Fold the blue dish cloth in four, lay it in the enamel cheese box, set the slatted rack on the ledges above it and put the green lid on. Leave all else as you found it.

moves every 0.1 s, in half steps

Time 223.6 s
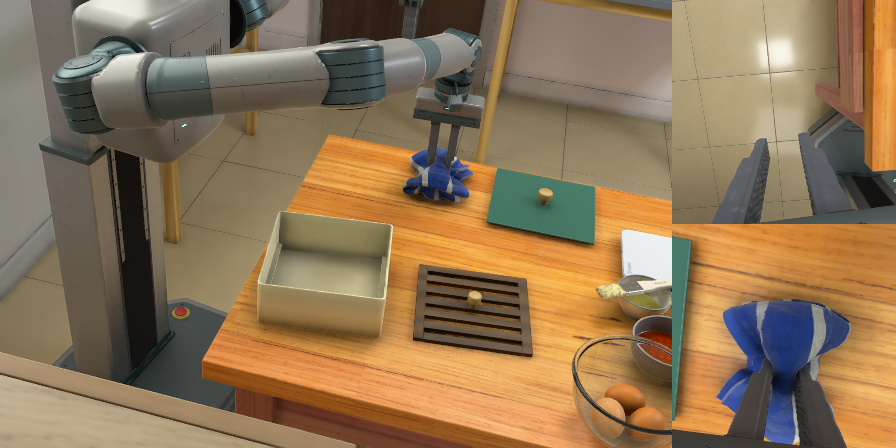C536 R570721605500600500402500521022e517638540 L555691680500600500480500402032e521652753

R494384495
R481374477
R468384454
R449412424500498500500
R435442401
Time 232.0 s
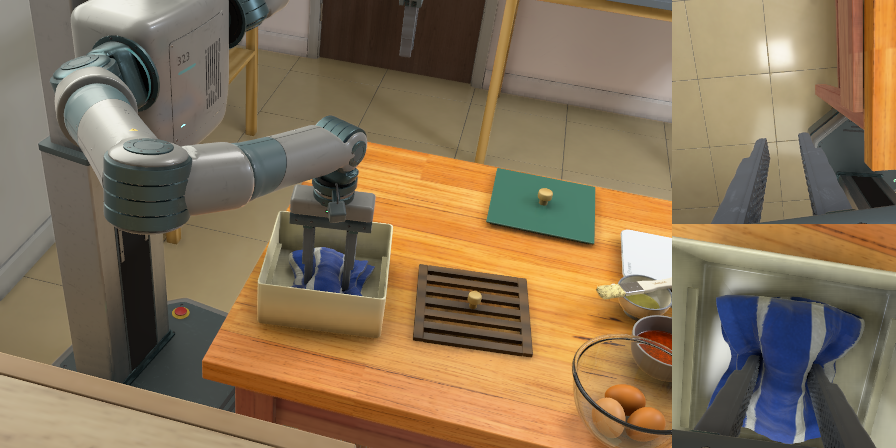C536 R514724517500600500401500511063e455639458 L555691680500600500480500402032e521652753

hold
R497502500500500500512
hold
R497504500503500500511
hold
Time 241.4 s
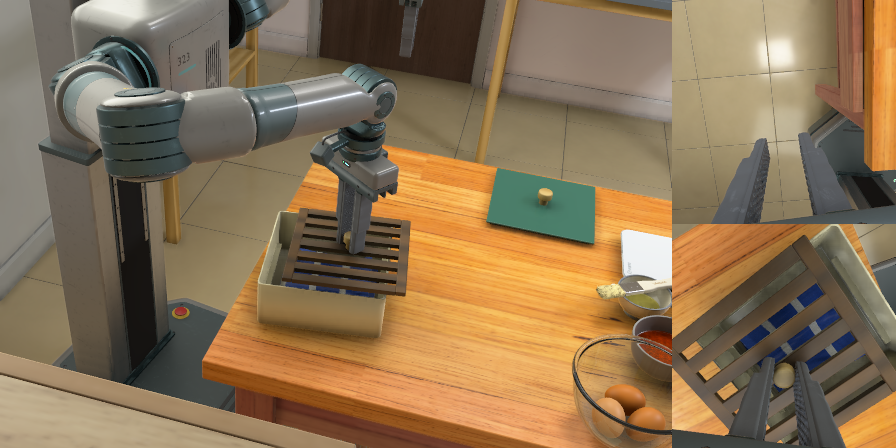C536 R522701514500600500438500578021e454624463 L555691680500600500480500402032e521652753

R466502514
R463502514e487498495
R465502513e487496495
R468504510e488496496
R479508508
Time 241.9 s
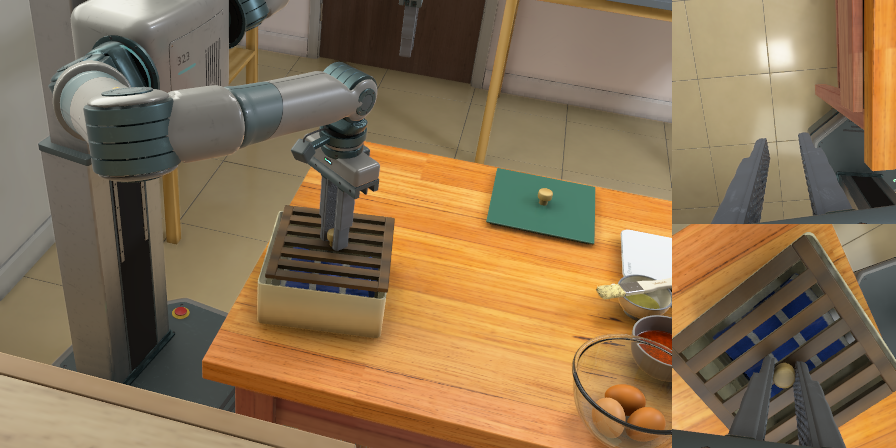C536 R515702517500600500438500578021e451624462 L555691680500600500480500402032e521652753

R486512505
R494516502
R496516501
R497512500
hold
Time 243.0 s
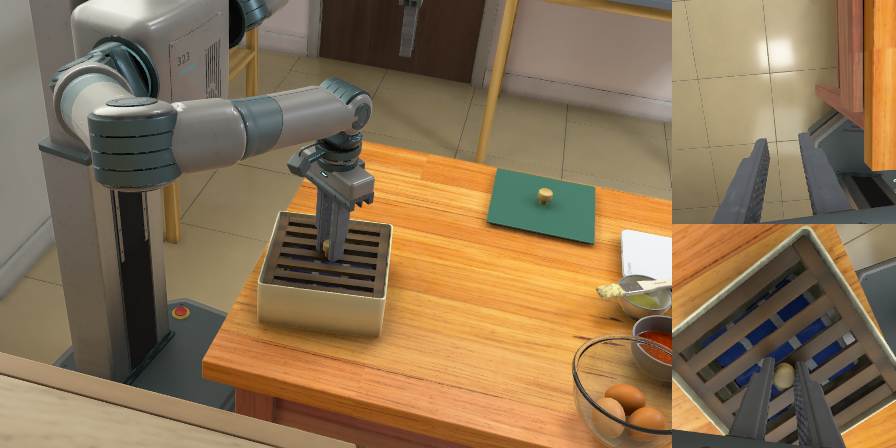C536 R514709517500600500438500578021e452627461 L555691680500600500480500402032e521652753

R497540500
R497534500
R497524500
R497516500
R497508500
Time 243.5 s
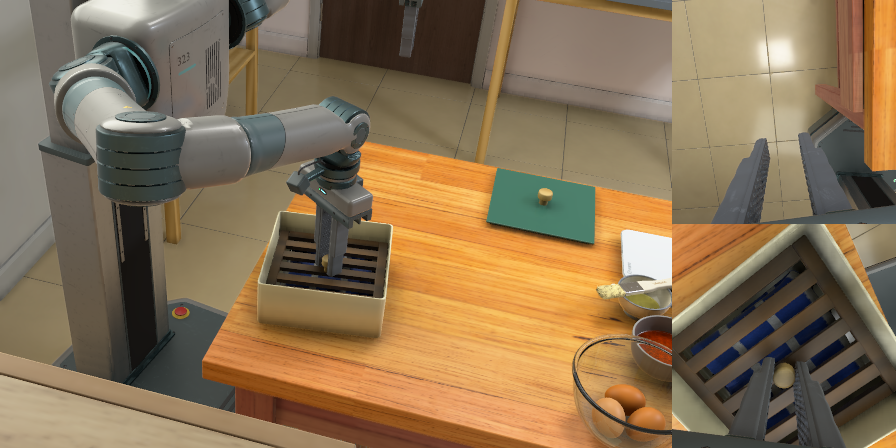C536 R514716517500600500438500578021e453631460 L555691680500600500480500402032e521652753

hold
hold
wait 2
R497500500500500500535
hold
hold
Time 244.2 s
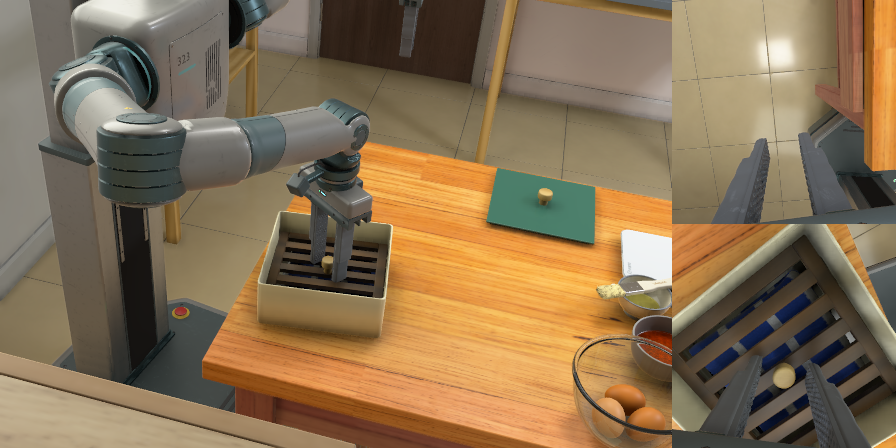C536 R514717517500600500438500578056e453631460 L555691680500600500480500402032e521652753

hold
R497494500 L499498496
R497476500e499484506 L512502479500496500500
R497452500e492472506 L528508456500494500504e537474469
R499430498e489464508 L548514429500490500500e559462449
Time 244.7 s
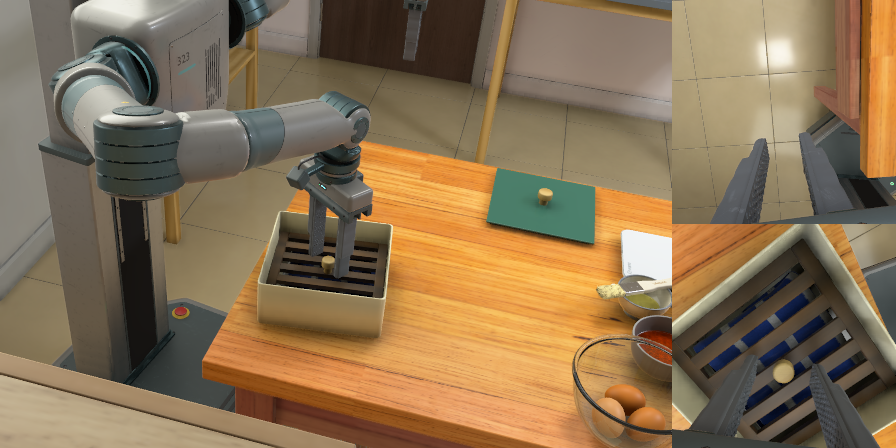C536 R514712517500600500438500578056e453629460 L558692676500600500482500402036e524651751

R499420498e486462508 L562518407500488500505
R496414498e484462509 L570522394500486500500
R490416492e476464504 L575524388499486498500
R462432470e446480489 L577524387499486498500
R430450446 L577524387499486498505
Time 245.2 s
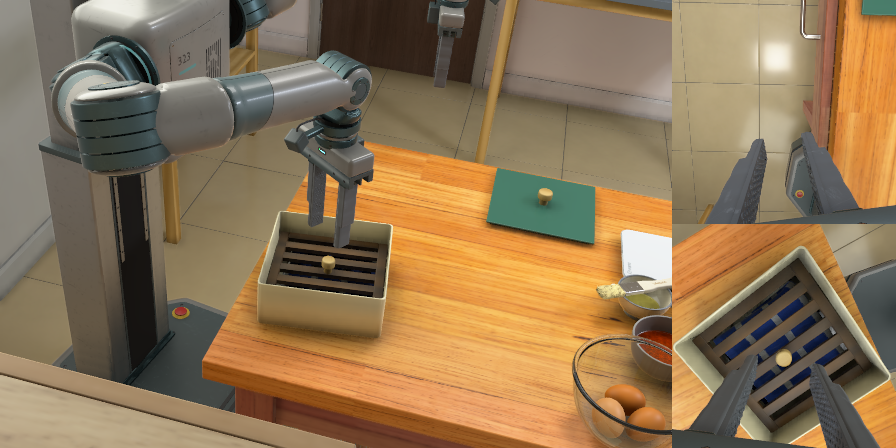C536 R512696515500600500438500578056e448622461 L573697655499600500492500400043e540642735

R403470424 L576524385499484498500
R390484413 L576524385500484497500
R388490410 L576524385499484498500
R389492409e362552470 L579524386499486498505e561492381
R389492412e363556479 L580524388498486497500e555494380
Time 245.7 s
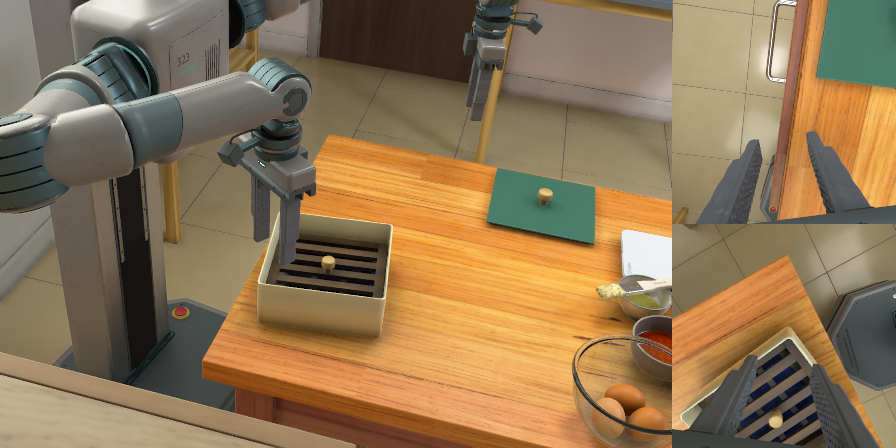C536 R490693497500600501438500578056e420630452 L590702632499600500503500400048e555640712

R390492413e366562487 L578524389498486497500e552498375
R387492413e372570492 L578524389498484497500e545506373
R391492415 L578526389499484498505e540510366
R404492423 L580526388499484498500
R421494436 L578526389500486497500
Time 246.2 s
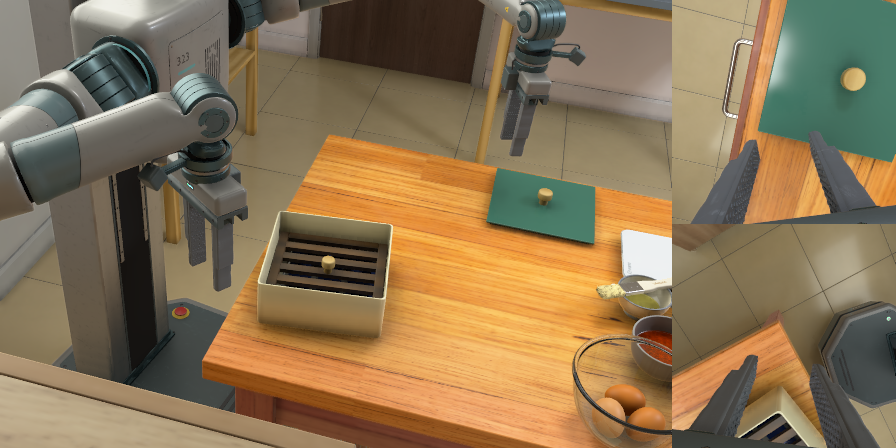C536 R469691479501600501438500578056e393644451 L607708609499600500514500401053e564640686

R450494460 L578526389500486497500
R473496482 L574528394499486498503
L562532415498488497500
L545534439498490497500
L526526467
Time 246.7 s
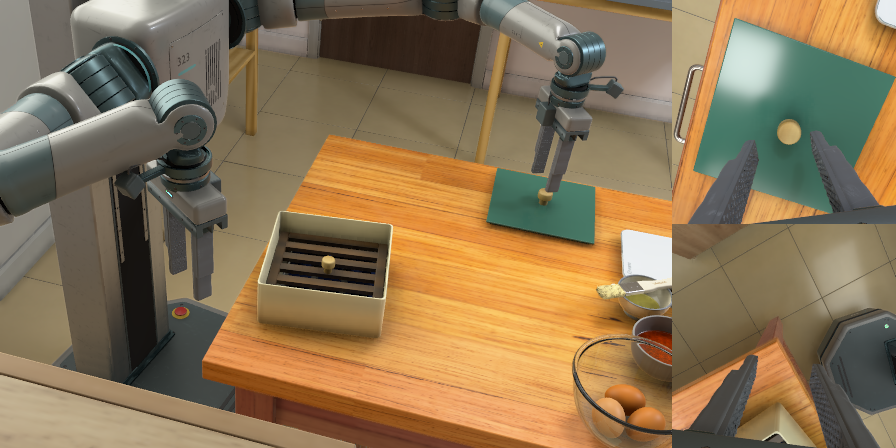C536 R464691475500600501438499578056e386649451 L620714590499600500522500403056e567645658

R498496504
L503502498499500498500
hold
hold
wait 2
L498500504
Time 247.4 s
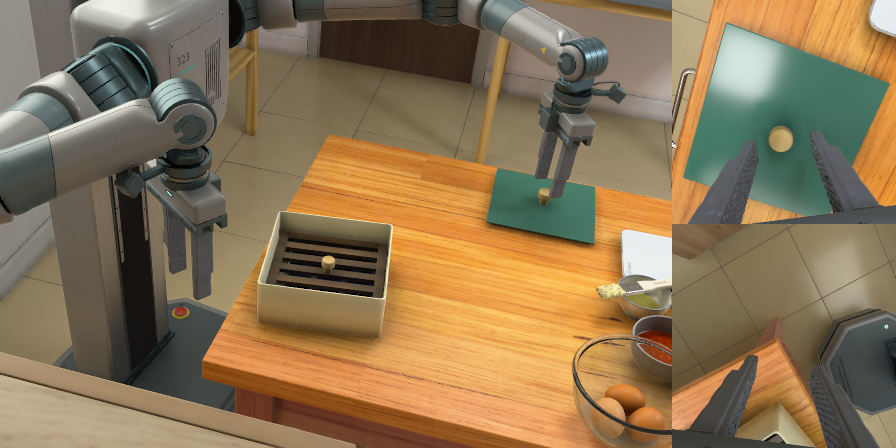C536 R464691475500600500438499578056e386649451 L621715589500600500523500403056e567647655

R501498504 L500500507
R502498506
hold
hold
L498498504
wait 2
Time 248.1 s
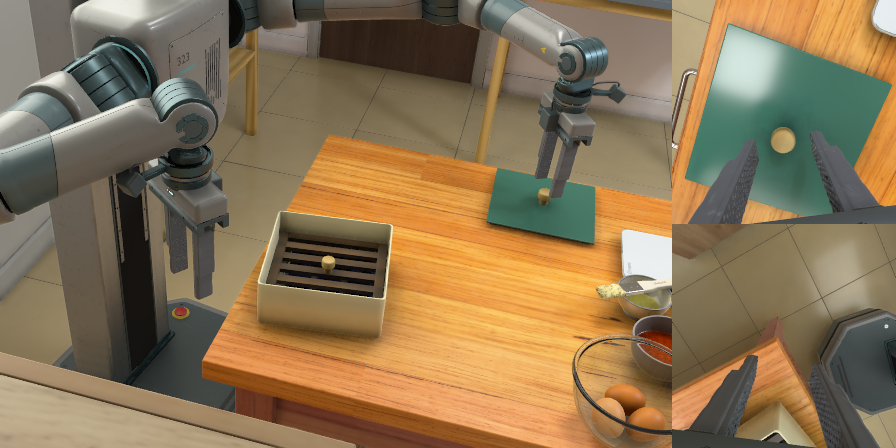C536 R464691475500600500438499578056e387649451 L621715589500600500523500403056e567647656

L500510503
L500522503
L500534503
L498538504
L498536504
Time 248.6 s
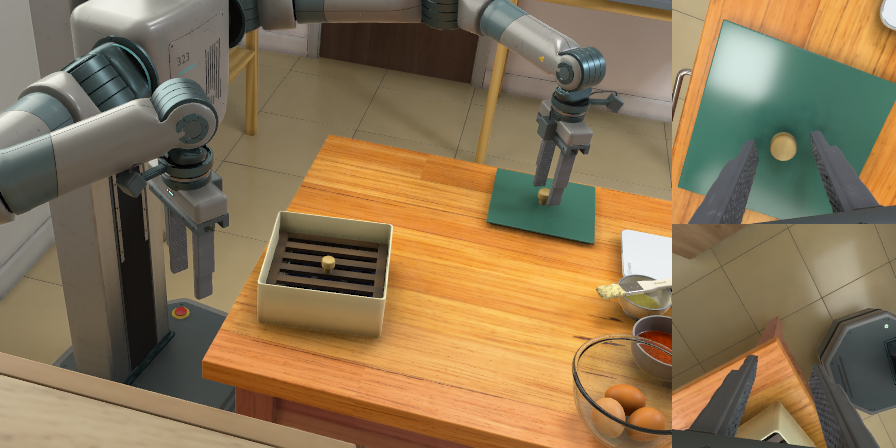C536 R464691475500600500438499578056e387649451 L622721589500600500523500403056e568649656

L498534504
L498522504
hold
L498502501
L498500501500500500460
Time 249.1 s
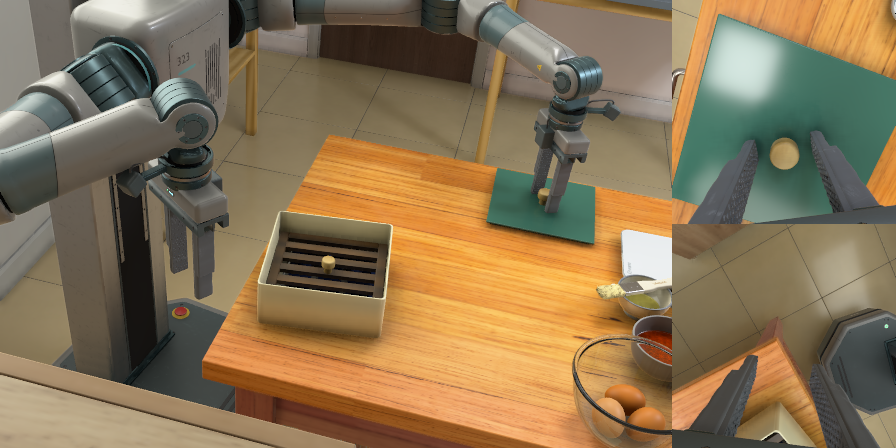C536 R464691475500600500438499578056e387649451 L621725589500600500523500403056e568652656

L498498501500500500460
L498498501500500500460
hold
hold
L500498503500500500460
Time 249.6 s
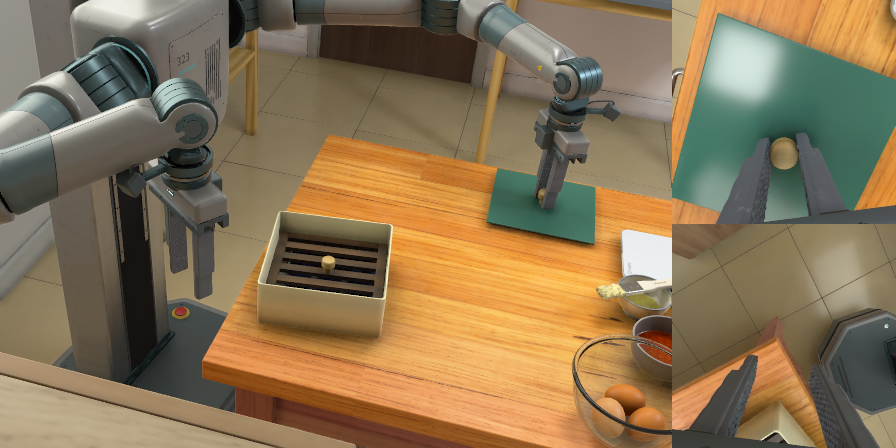C536 R464691475500600500438499578056e387649451 L621725589500600500523500403027e568652656

L500498503500500500473
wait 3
L498472504
L498444504
L496406501500502500500
L488384496500504500500
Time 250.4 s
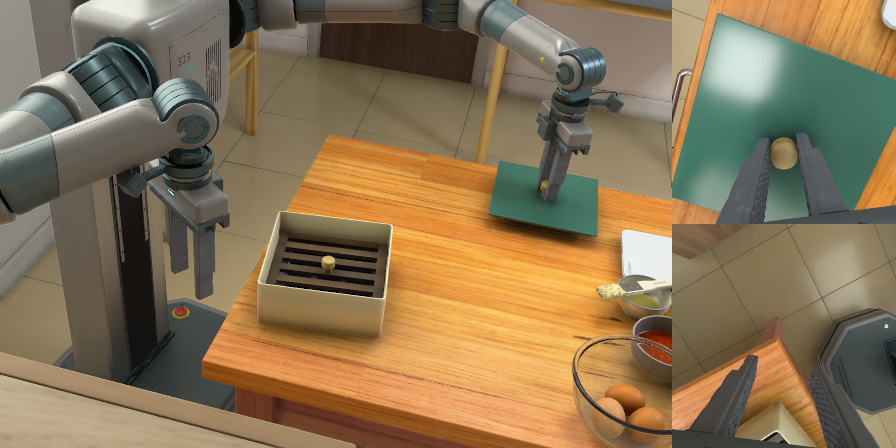C536 R465691475500600500438499578056e387649451 L622718589500600500523500403027e568648656

L461390479500516500500
L432412460500528500500e488448489
L406442444500538500500e489460491
L395464437500544500500e491470484
L388476432498546501500
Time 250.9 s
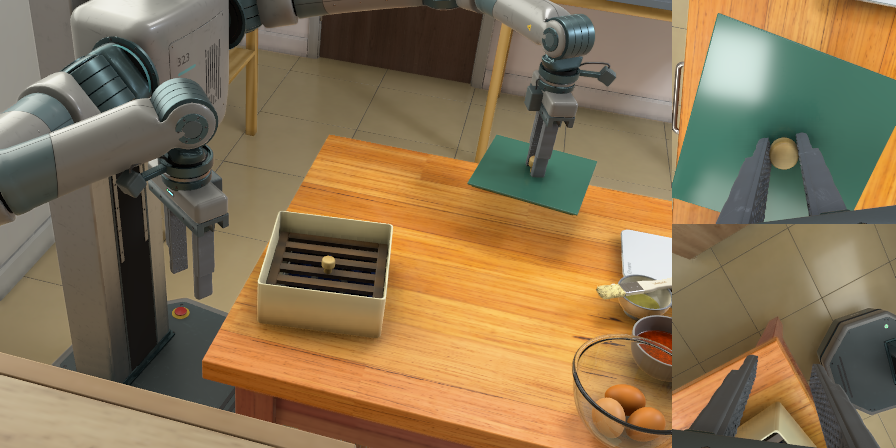C536 R464691475500600500438499578056e387649451 L608702581501600500504500400027e566638655

L388480432498548501500
L386482431498546501500
L386482431500546500500
L386480431501546502500
L386480431501548502500
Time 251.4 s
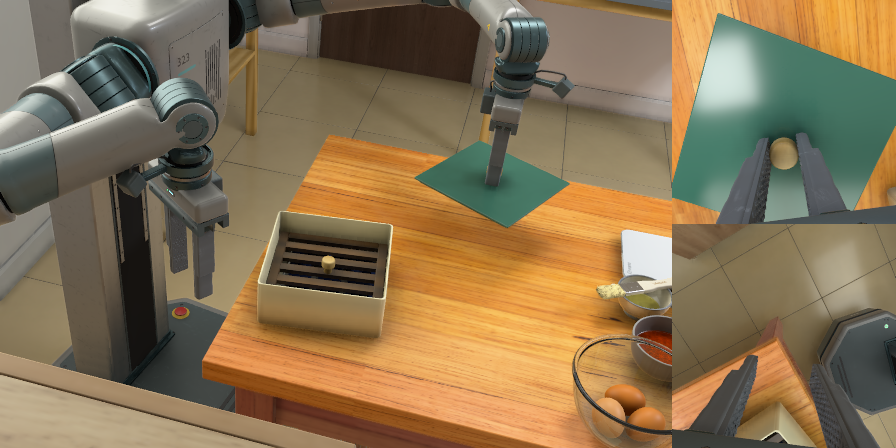C536 R464691475500600500438499578056e387649451 L585698565501600500470500405027e564635648

L386484431500548503500
L384488430498548501500e482488437
L386492431498546501500
L387494430500546500500
L387496430500546500500
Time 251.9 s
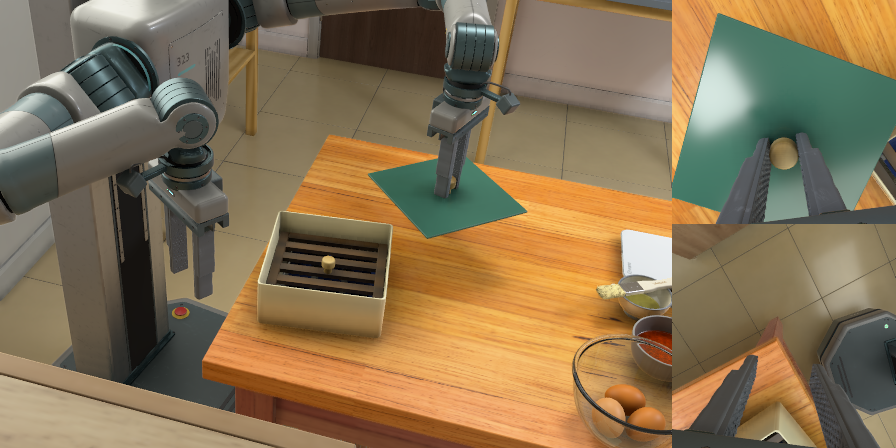C536 R464691475500600500438499578056e387648451 L562697550500600500440500420027e561632635

L384500430500548500500
L386504431498548501500
L386508431498546501500
R498496504 L388510432498546501500e460506416
L390510433500544500500
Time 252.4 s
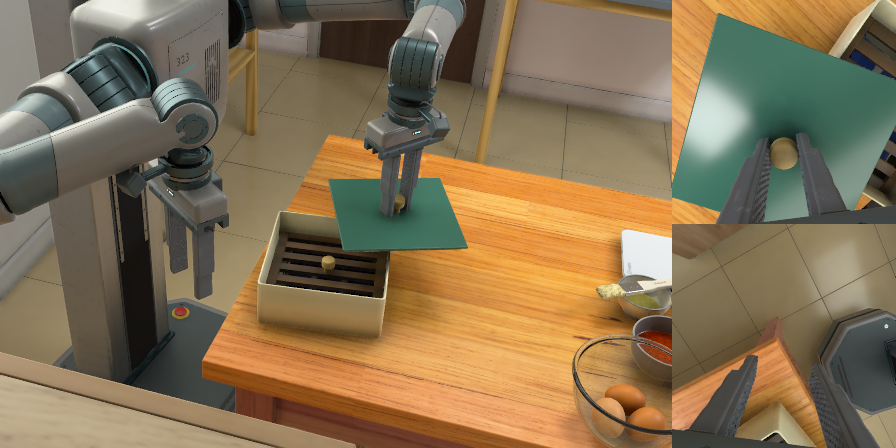C536 R464691475500600500438499578056e387648451 L539698535500600500417500445027e554633619

L405508442500540500500
L424506455500530500500
L453502475498518501500
hold
hold
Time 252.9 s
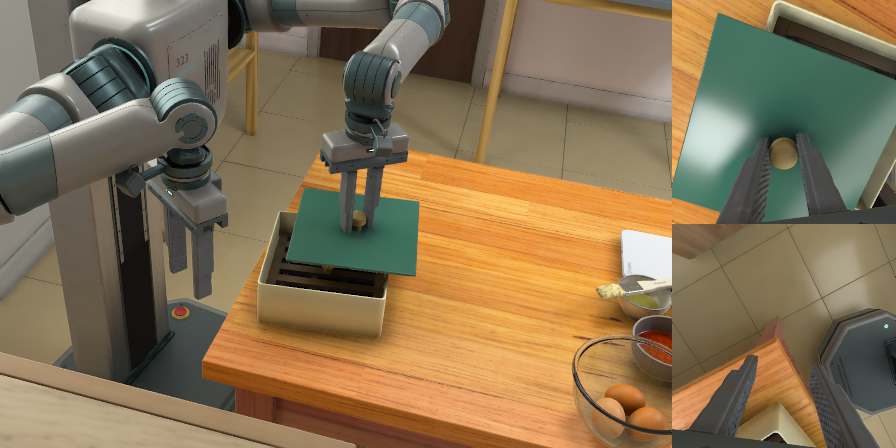C536 R464691475500600500438499578056e387648451 L525700525500600500407500463027e548634607

hold
L500498503
hold
hold
L485498493
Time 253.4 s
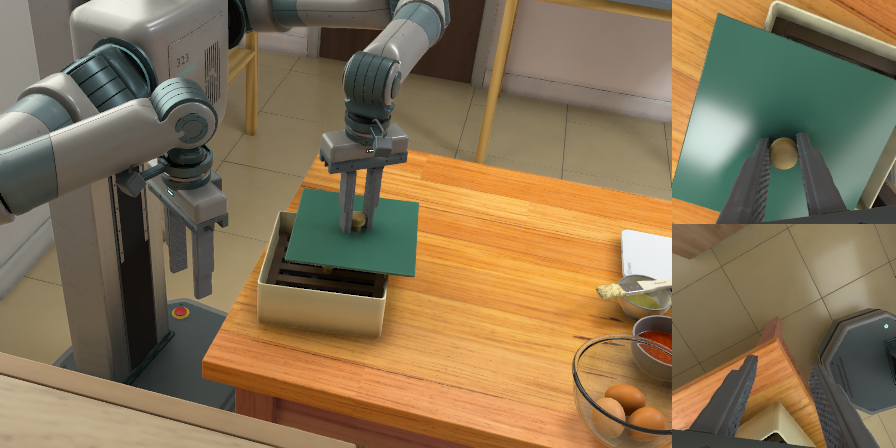C536 R464691475500600500438499578056e387649451 L525700525500600500407500463027e548634607

L472500481
L458502471
L453502467
L455502468
L459502473
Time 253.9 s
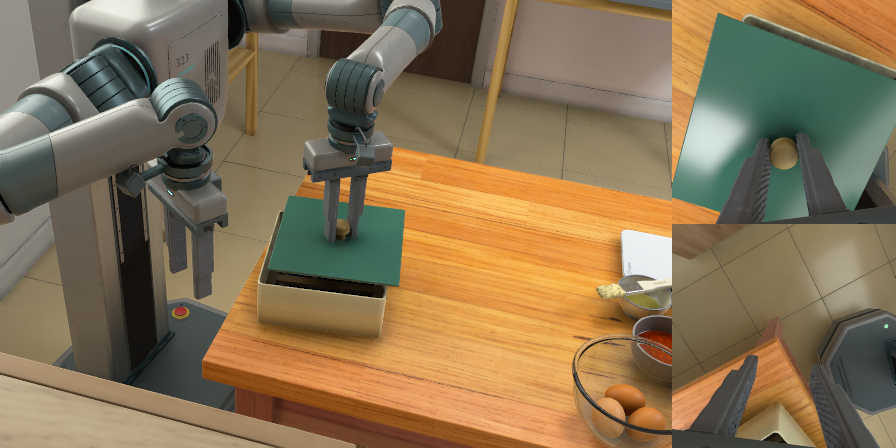C536 R464691475500600500438499578056e387649451 L518701520500600501407500463027e544635601

L473506482499502498500
L485508493
L494512499
L497514502
L498514504
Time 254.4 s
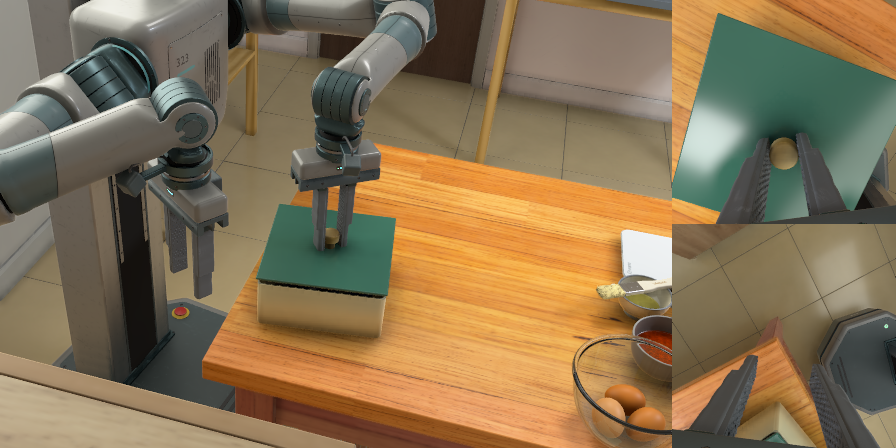C536 R464691475500600500438499578056e387648451 L514704517501600500407501464027e542636598

L498514504
L500508503
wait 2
L500502503
L500504503
hold
L500506503
hold
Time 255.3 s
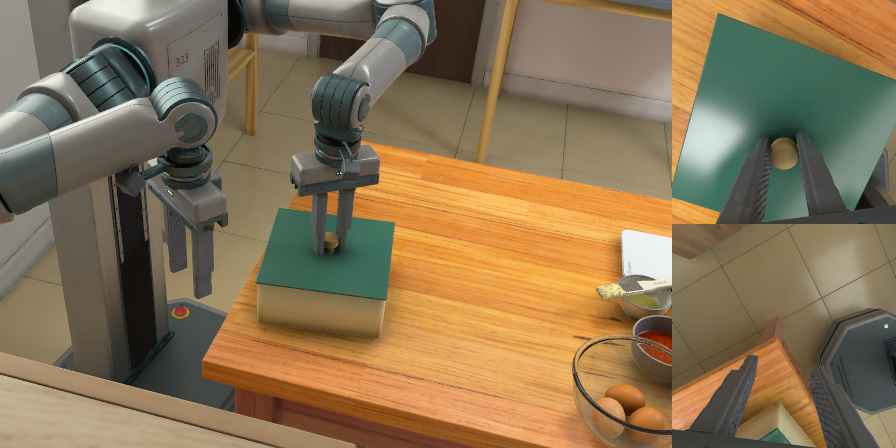C536 R464691475500600500438500578056e387648451 L514706517501600500407500464027e542637597

hold
L500502503
L500500503500500500529
hold
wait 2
L498492504
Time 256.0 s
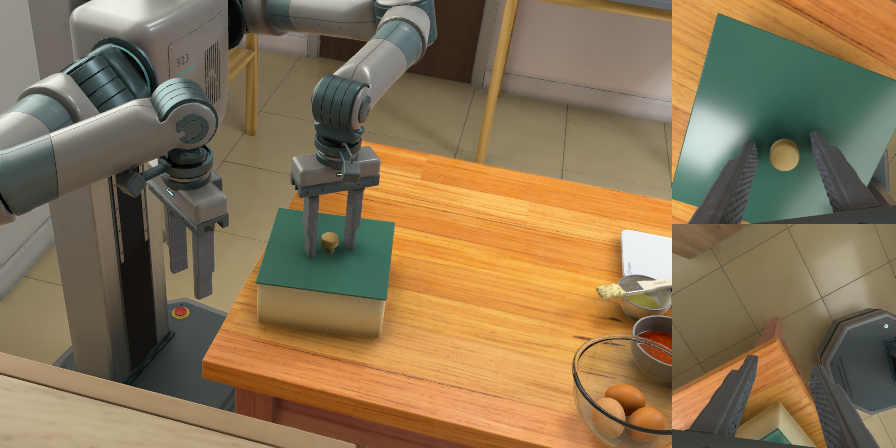C536 R464691475500600500438499578056e387648451 L514706517500600500407500464056e542637597

L498476504
L499456506
L496438512
L492430523
L487432536
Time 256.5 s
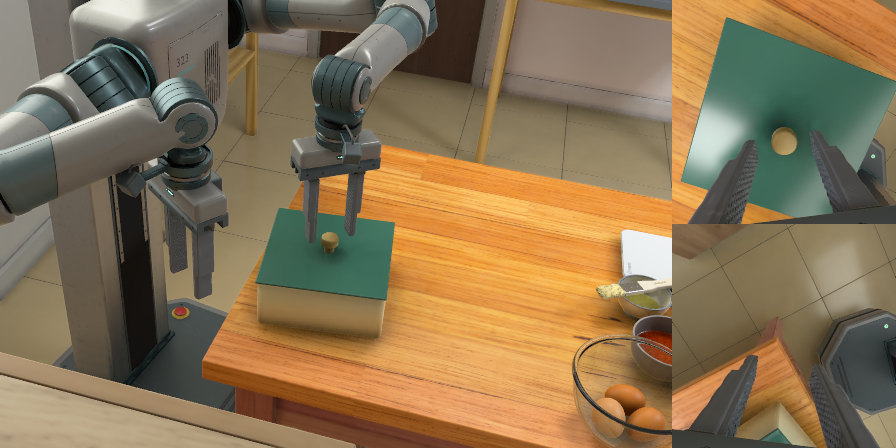C536 R464691475500600500438499578056e387648451 L514698518500600500407501464056e541633599

L483436549500500500504e506456530
L478442569
L471442587
L465442600
L464442606501500502504
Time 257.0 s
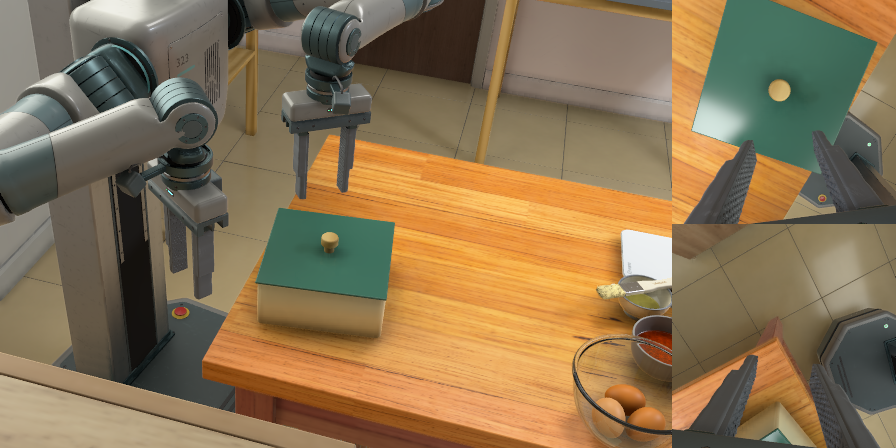C536 R464691475500600501438499578056e387649451 L509685532501600500407501464060e545623609

L468446596
L472456581
L480472551
hold
hold
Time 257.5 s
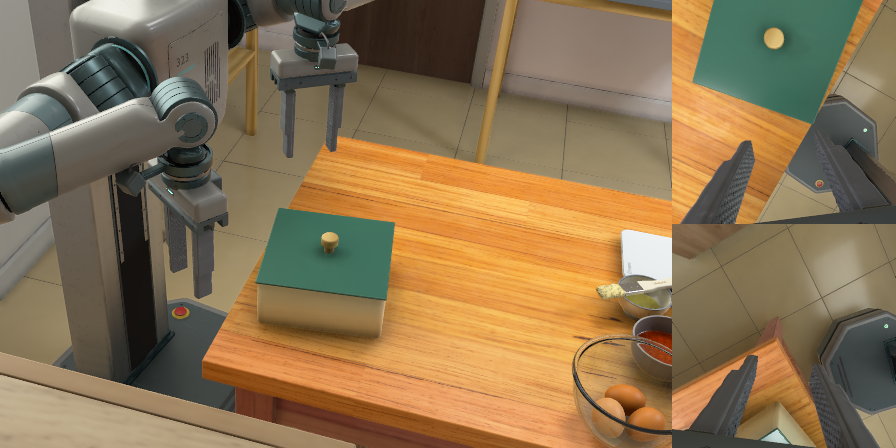C536 R464691475500600500438500578056e387649451 L504677546500600500407500464064e548618618

hold
hold
hold
hold
hold
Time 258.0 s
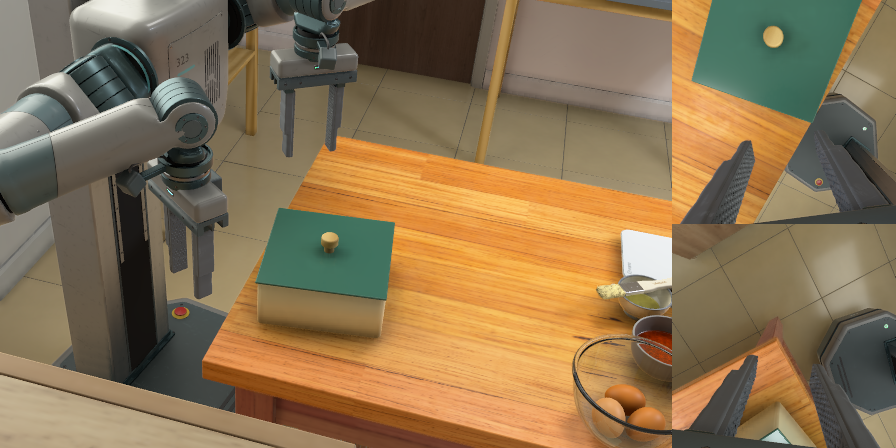C536 R464691475500600500438499578056e387649451 L504677546500600500407500464064e548618618

hold
hold
hold
hold
hold
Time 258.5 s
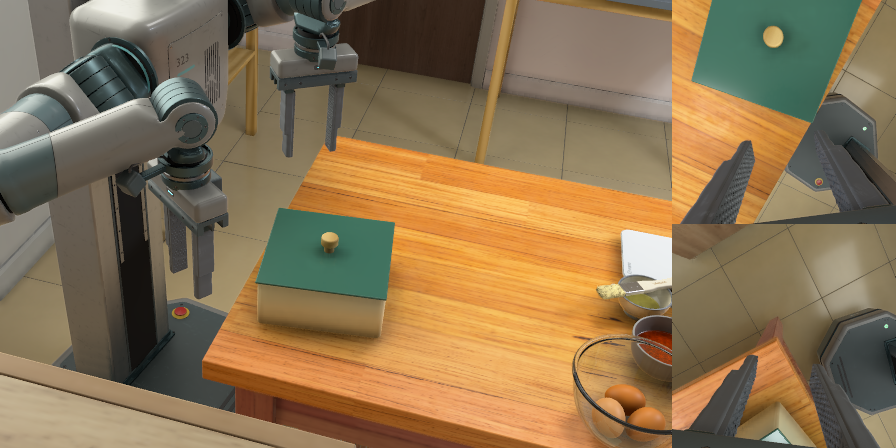C536 R464691475500600500438499578056e387649451 L504677546500600500407500464064e548618618

done
